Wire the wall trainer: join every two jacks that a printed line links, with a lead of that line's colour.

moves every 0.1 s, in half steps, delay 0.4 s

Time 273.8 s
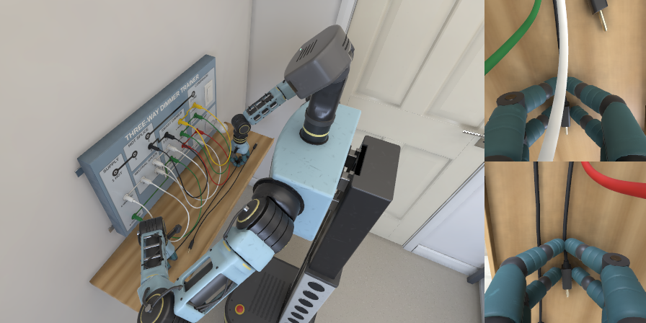C547 R509755483498600498405499533000t519493632i519506632m481514631r481488631e569655503 L447755363502600502578500437000t519504632i519491632m481487631r481513631e472671296

Rt500514493i500478489m500481492r500518492 Lt500496498i500507498
Rt500515492i500476486m500480490r500520490 Lt500491496i500511495m500507498r500493498
Ri500476487 Lt500486493i500518490m500515494r500486494
Rr500519491 Lt500483490i500523486m500519491r500481491
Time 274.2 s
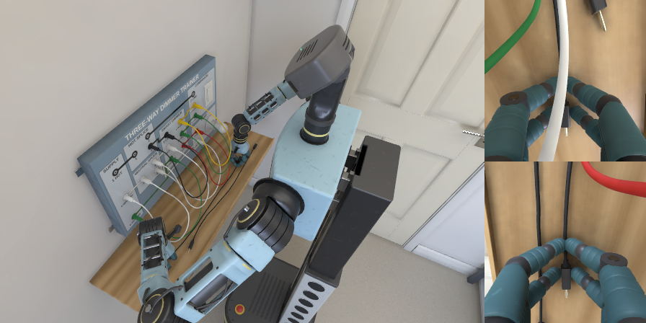C547 R509755483498600497406499533000t519494632i519506633m481513631r481488631e569655503 L447755363502600503578500437000t519504633i519492633m481485631r481513631e472671296

Ri500477487m500481491 Lt500484491i500523487
hold
hold
R504496498 L502494498m500517492
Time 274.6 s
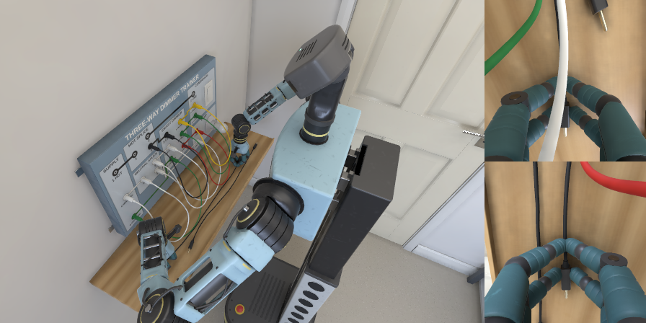C547 R509755483498600497406499533000t519495631i519506632m481512631r481489631e569655503 L447755363502600503578500437000t519503632i519492632m481488630r481511630e472671296

R504488498 L502486498
R502476500 L502474498
R502466500 L500466500
R502470500 L502472500
hold
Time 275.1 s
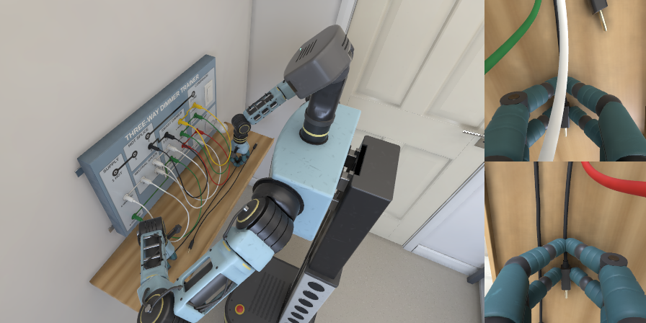C547 R509755483499600497406500533000t519495631i519506632m481512631r481489631e570655503 L447755363502600503578500437000t519503632i519492632m481488630r481511630e472671295

hold
L500498498
hold
hold
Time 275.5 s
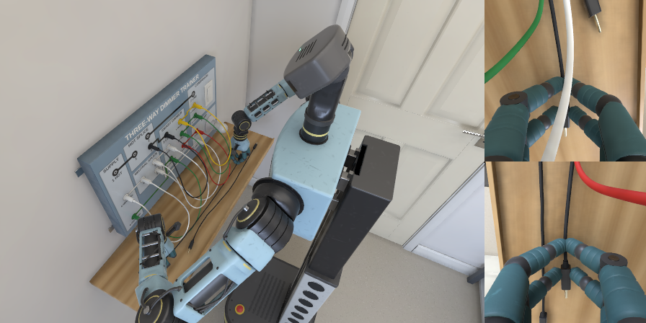C547 R509750483499600497406500533000t519495631i519506632m481512631r481489631e572653504 L447750363502600503578500437000t519503632i519492632m481488630r481511630e472669294

hold
R512496492 L514496490502502500500
R524492483 L530492481504506500500
R545484457 L553480457508514502500
R558476431 L568464436512522504500
